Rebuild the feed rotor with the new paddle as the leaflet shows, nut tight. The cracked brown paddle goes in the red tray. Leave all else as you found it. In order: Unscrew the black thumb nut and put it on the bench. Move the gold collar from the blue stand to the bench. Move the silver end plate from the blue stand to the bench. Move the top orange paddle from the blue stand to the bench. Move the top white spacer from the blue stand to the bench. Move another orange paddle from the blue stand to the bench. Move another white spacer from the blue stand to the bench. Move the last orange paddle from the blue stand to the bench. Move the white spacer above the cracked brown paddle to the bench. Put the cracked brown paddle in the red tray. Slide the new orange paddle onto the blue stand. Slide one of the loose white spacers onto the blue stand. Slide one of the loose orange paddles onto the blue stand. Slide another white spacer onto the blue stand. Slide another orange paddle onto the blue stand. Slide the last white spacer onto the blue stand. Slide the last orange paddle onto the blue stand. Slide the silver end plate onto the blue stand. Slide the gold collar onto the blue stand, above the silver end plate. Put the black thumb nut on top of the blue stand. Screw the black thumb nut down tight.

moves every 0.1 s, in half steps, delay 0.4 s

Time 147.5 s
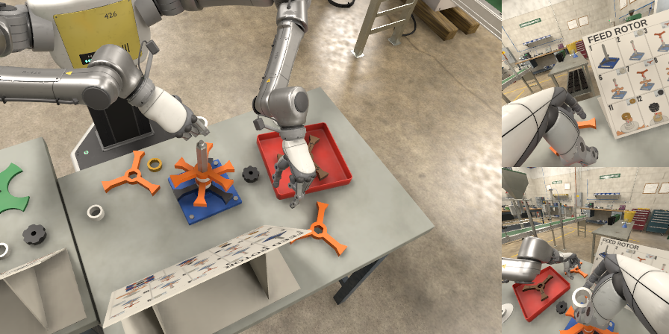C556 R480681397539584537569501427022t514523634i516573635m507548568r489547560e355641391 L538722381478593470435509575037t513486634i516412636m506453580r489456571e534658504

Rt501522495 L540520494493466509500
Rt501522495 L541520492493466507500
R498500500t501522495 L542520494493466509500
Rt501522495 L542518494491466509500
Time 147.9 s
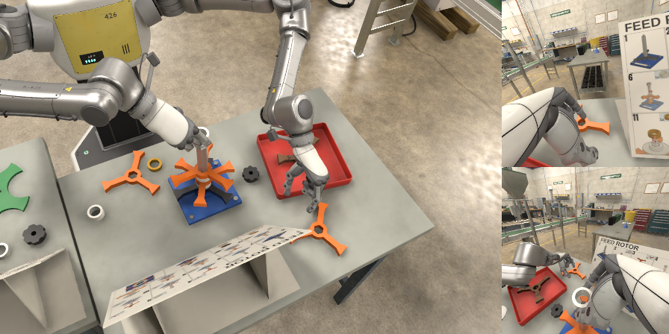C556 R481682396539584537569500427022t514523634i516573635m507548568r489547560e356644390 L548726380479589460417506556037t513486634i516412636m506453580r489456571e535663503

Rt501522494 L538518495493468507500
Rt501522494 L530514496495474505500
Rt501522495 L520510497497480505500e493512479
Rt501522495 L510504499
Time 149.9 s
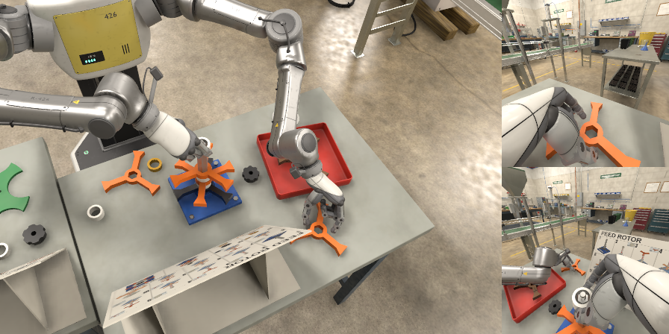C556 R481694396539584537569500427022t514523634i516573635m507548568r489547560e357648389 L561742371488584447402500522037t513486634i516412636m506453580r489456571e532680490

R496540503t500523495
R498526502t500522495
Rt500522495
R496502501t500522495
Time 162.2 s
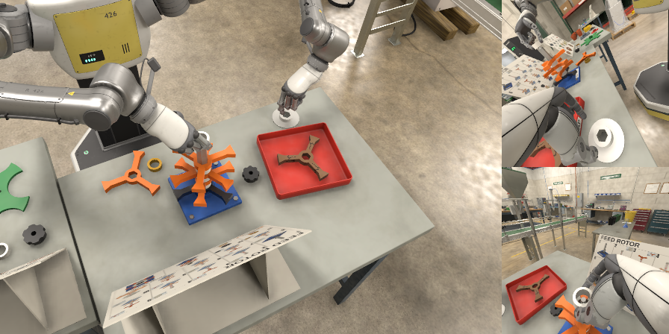C556 R481687396539584537569500427021t514524634i517574636m507549568r489547560e356645389 L543730468500600500573500569036t513485634i516413636m507453580r489456571e534656561

R498540500e510514497
R498526502
R496512503
hold
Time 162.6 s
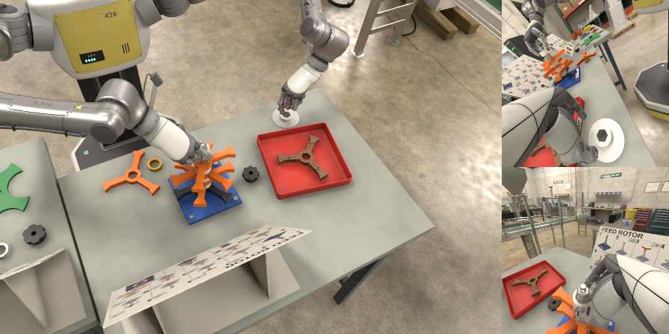C556 R481699396539584537569500427021t514524634i517574636m507549568r489547560e356650388 L543730468500600500573500569036t513485634i516413636m507453580r489456571e534656561

hold
hold
Rt502511498i501489497
R496500501t500501500i500500501
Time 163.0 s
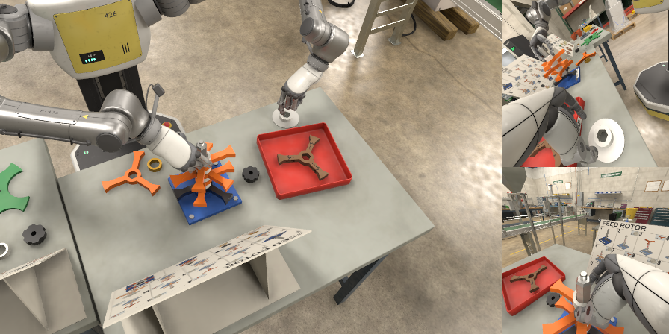C556 R481703396540584537569500427022t514524634i517575636m507549568r489547560e357651388 L543730468500600500573500569036t513485634i516413636m507453580r489456571e534656561

Rt500499500i500501500
hold
Rt500499500i500500499
R498498500t500499500i500501500
Rt499495500i500505500m500500501
R496496499t499492500i500509500m500499505r500498505
R487478492t498488500i499510500m500498508r500497507
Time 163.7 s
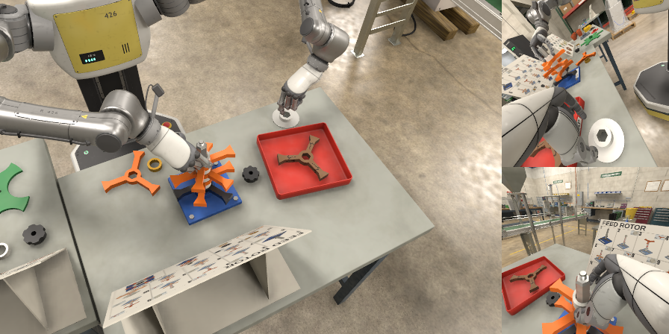C556 R481704396539584537569500427024t514523634i517577636m507549568r489547560e357651388 L543730468500600500573500569036t513485634i516413636m507453580r489456571e534656561

R472464486t499493500i499506500m500498508r500497507
R446468490500504500500t500499500m500500506r500499506
R425486497500506500500m500500504
R414514504500510500500
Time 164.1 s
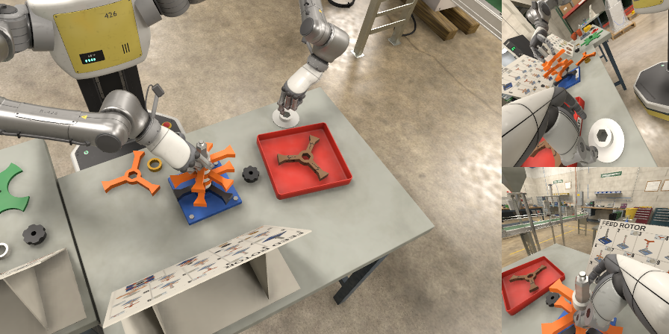C556 R479701394539584537569500427039t512512634i517587636m507547575r489544566e356650388 L543730468500600500573500569036t513485634i516413636m507453580r489456571e534656561

R413540513500510500500t500501500m500500501r500500501
R415554516500510500500e438492507
R417558516500510502500
R418558518500510502500
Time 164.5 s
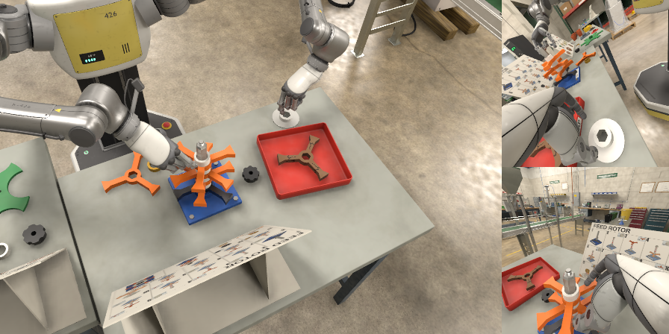C556 R466700394541584535565500424038t512513634i516588636m507547580r489544571e342647388 L543729468500600500573500569036t513485634i516413636m507453580r489456571e534656561

R418560518500512502500
R417560516500512502500
R419560516500510502500
R421560515500510502500
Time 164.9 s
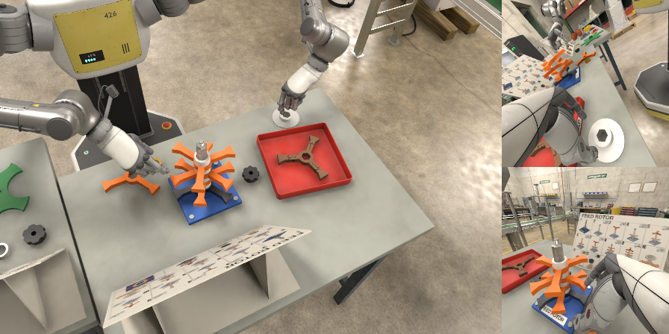C556 R446714397545584531558499418038t512513634i516588636m507547580r489543571e328646389 L543730468500600500573500569036t513485634i516413636m507453580r489456571e534656561

R425558515500510502500
R439546513500508502500
R455532511500506500500
R477516505
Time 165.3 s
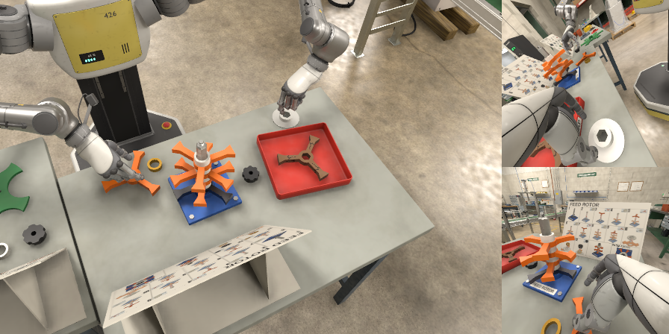C556 R429727400547584527551499414038t512513634i516588636m507547580r489543571e315653390 L543730468500600500573500569036t513485634i516413636m507453580r489456571e534656561

hold
R498500502500500502500
hold
R500500502
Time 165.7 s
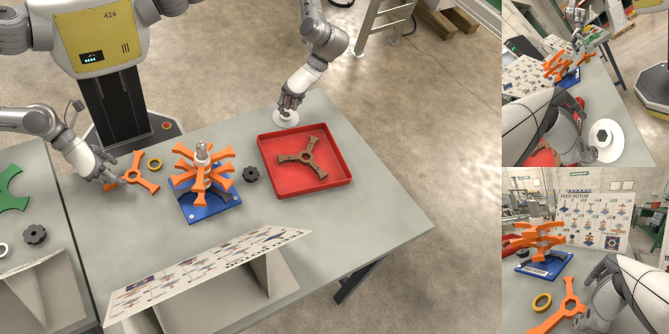C556 R422733401548584525548499412038t512514634i516588636m507547580r489543571e307658392 L543730468500600500573500569036t513485634i516413636m507453580r489456571e534656561

R505512505
R509528509e526518486
R514534510
R516532512 L498498500
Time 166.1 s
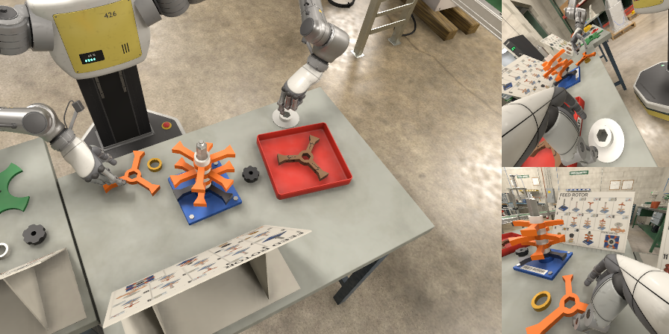C556 R422733401548584525548500412038t512514634i516588636m507547580r489543571e308658391 L543730468500600500573500569036t513485634i516413636m507453580r489456571e534656561

R514528510
R512522510
R507512507
hold
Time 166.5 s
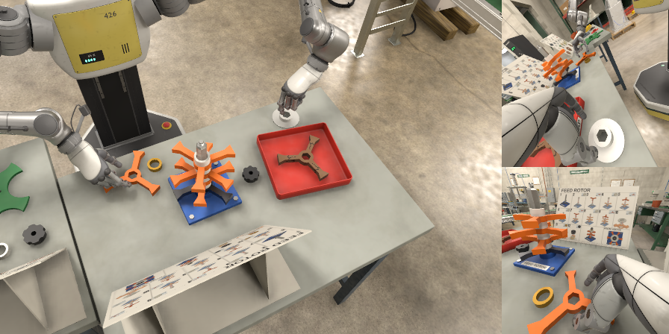C556 R425741404547584526548500412038t512514634i516588636m507547580r489543571e313663388 L543730468500600500573500569036t513485634i516413636m507453580r489456571e534656561

hold
hold
Rt500501500
Ri500497500
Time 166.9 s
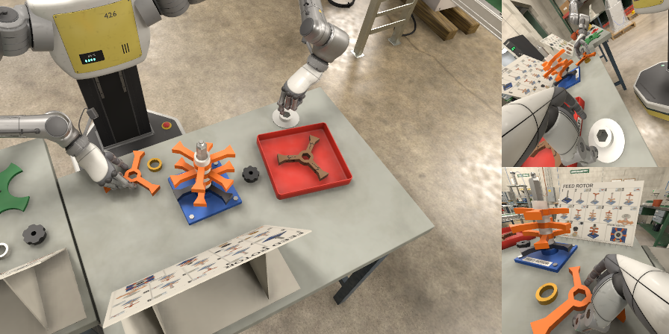C556 R427743405547584526548500412038t513514634i516588636m507547580r489543571e316666387 L543730468500600500573500569036t513485634i516413636m507453580r489456571e534656561

R498502500t501503500i500495500
hold
Ri500495500
Ri500494500
Ri500494500
Rt501504500i500494500
Ri500493500
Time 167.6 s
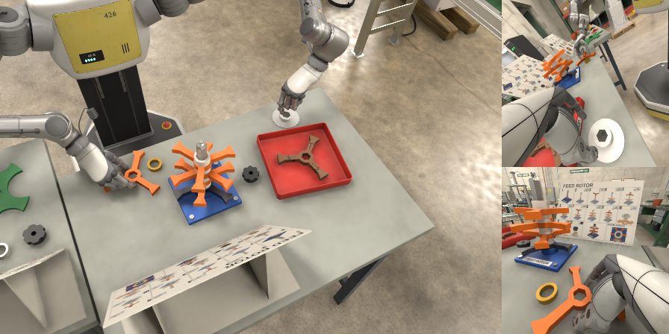C556 R427743405547584526548500412034t513514634i516582636m507547580r489543571e316666387 L543730468500600500573500569036t513485634i516413636m507453580r489456571e534656561

Rt501505500i500493500
Rt501505500i500493499
Rt500501500i500497499
Rt501510499i501490498m500500499r500500499
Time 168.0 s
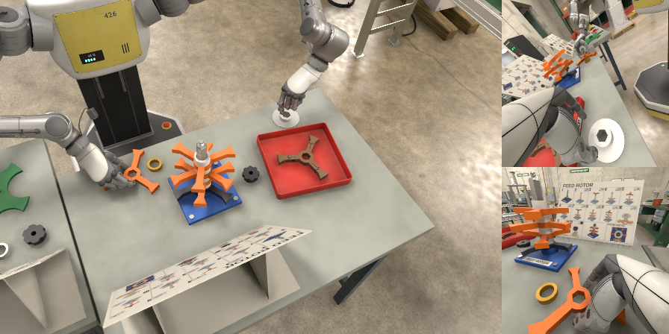C556 R427743405547584526548500412029t513516634i517574636m507547580r489543571e316666387 L543730468500600500573500569036t513485634i516413636m507453580r489456571e534656561

Rt501518497i502483495m500500497r500500497
Rt502525496i503478493m500500496
R498488498t502524496r500500497
R498464498t502524496i504478493m500500497r500500497
R501436494t501521496i503481494m500500497r500500497
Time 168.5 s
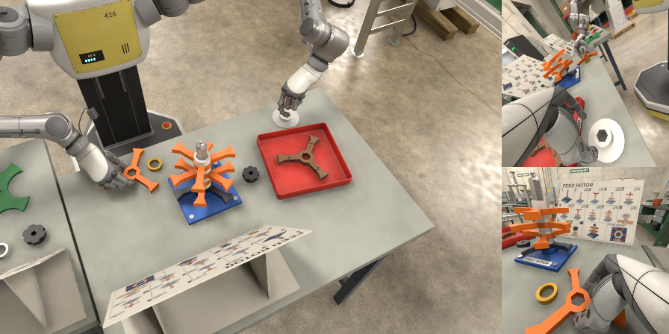C556 R427743405547584526548500412026t513517634i516571636m507547579r489543570e316666387 L543730468500600500573500569036t513485634i516413636m507453580r489456571e534656561

R506416483t501514498i502487497m500500497r500500497e491436520
R510410472t501517497i501485496m500500497r500501497
R515408462t501519497i502483495m500500497r500501497
R516408455t502521496i503480493m500500497r500501497
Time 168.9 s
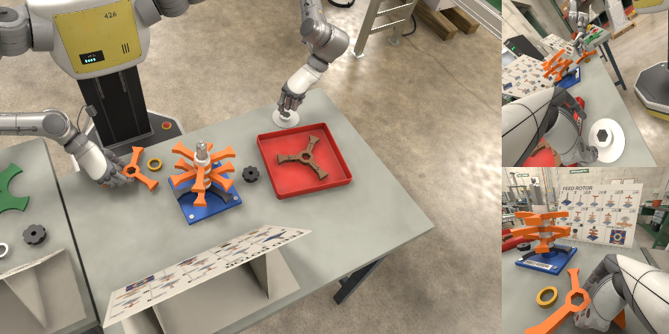C556 R427736404548584526547500412025t513517634i517570636m507547574r489543566e315661388 L543730468500600500573500569036t513485634i516413636m507453580r489456571e534656561

R516410455t502523496i504478493m500500497r500501498
R523410460t502524495i504477492m500501498r500501499
R533410465t502524495m500501498r500502499e519470505
R545416473t501524495m500501499e536470501
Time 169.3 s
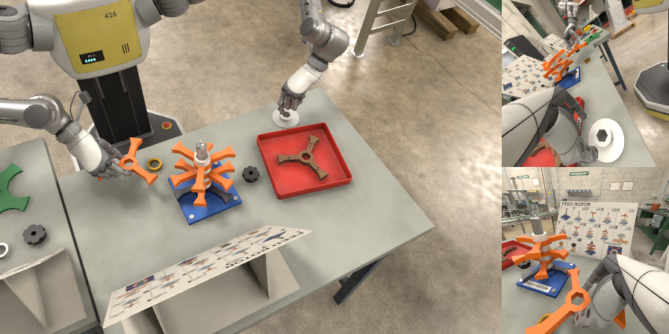C556 R431714395547584525547500412025t513518634i517570636m507547570r489545561e312648393 L543730468500600500573500569036t513485634i516413636m507453580r489456571e534657561

R559422486t502524495
R570432498t502524495
R580444511t502524495
R586454522t502524495
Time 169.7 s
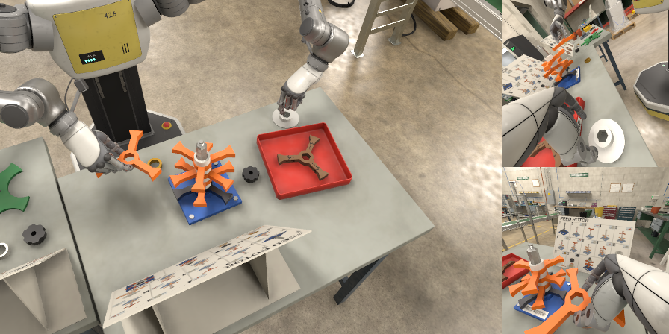C556 R440696388547584526548500412026t513518634i518570636m507548568r489547560e316641395 L543730468500600500573500569036t513485634i516413636m507453580r489456571e534656561

R587464530t502524495e593476503
R587470532t502524495e598476508
R587474532t502524495e594484509
R576488523t502524495i502478492e582494506
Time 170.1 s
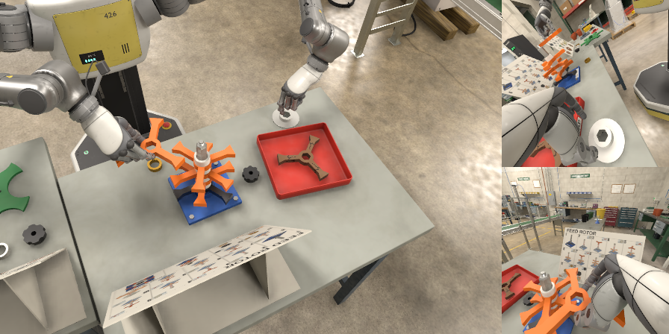C556 R458685390547584526548501412026t513518634i518570636m507548568r489547560e332636393 L543730468500600500573500569036t513485634i516413636m507453580r489456571e534656561

R556504510t502524495
R531510502t502524495
R508506499t502524495
Rt502524495
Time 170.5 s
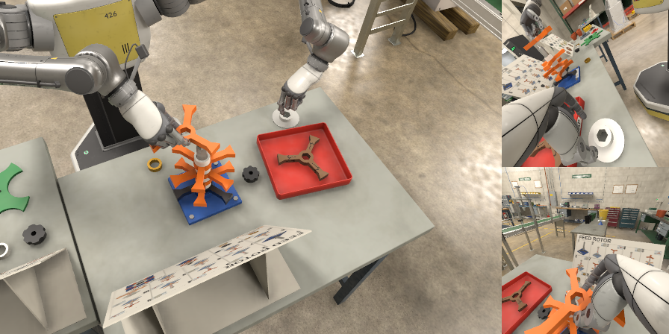C556 R476681396547585526548500412025t513518634i517570636m507548568r489547560e351632395 L543730468500600500573500569036t513485634i516413636m507453580r489456571e534656561

Rt502524495
Rt502524495
R500502498t502524495 L496508503
R505508489t502524495 L493524505
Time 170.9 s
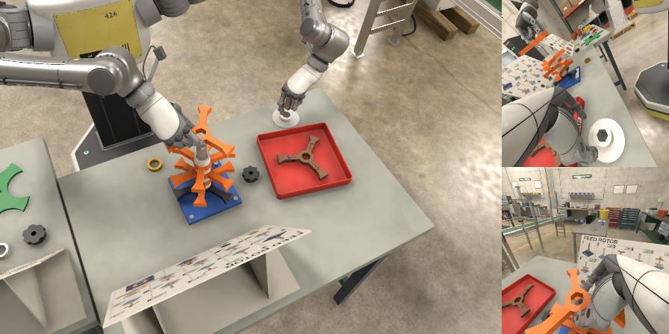C556 R479682396547584526548500412025t513518634i516570635m507548568r489547560e356633396 L543730468500600500573500569036t513485634i516413636m507453580r489456571e534656561

R504516485t502524495 L491536505
R501524492t502524495 L491538505
R498530498t502524495 L489536508
R496532501t502524495 L491532507
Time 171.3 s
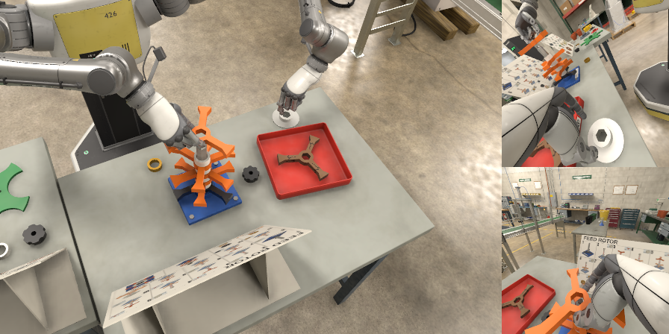C556 R480683395547584526548500412025t513518634i516570635m507548568r489547560e357633395 L543732468500600500573500569036t513485634i516413636m507453580r489456571e534657561

R496536501t502524495i504479493 L493522505
R500544502t502524495
R500540502t501524495
R500530502t502524495
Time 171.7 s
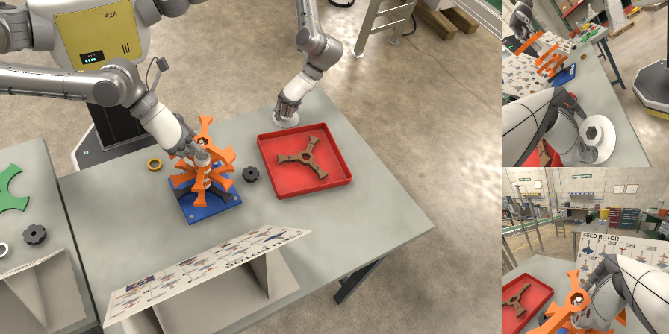C556 R480691393548584526548500412026t513518634i516570635m507548568r489547560e357636394 L541741470500600500573500569036t513485634i516413636m507453580r489456571e534658560

R501518504t501524495
Rt501524495
Rt501524495
Rt502524495
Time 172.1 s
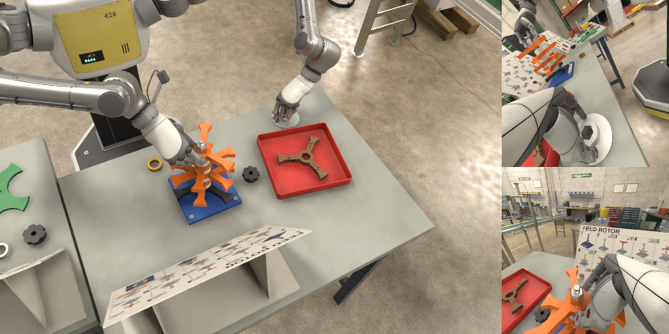C556 R479698393548584526547500412026t513517634i517570635m507548568r489547560e358639392 L541742470500600500573500569036t513485634i516413636m507453580r489456571e534659560

Rt502524495
Rt501512498i501489497 Lt501498500i500503500
R500500502t500500501i500499500 L498500500t501496500i500505500
Rt500499500i500501500 Li500505500
Lt501497500i500505500
Rt500501500i500501500 L498498502i500505500
Rt500500499i500501500 Lt501497500i500505500
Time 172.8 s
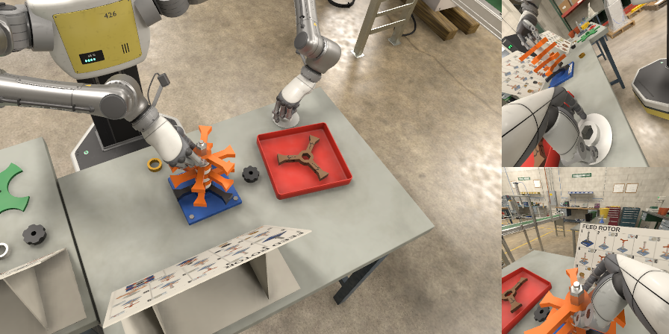C556 R480699393548584525547500412027t513517634i517570635m507548568r489547560e358640392 L541742470500600500573500569034t513484634i516415636m507453580r489456571e534659560

Rt500497500i501505500m500500501r500500501 Lt501497500i500505500
Rt499494500i500513500m500499506r500498505 Lt500501500i500501500
R490486499t499496500i499512500m500498508r500499505 Lt500493499i500508498m500500499
R477466493t500499500m500499508r500499506 Lt501484497i502516496m500500497r500500497
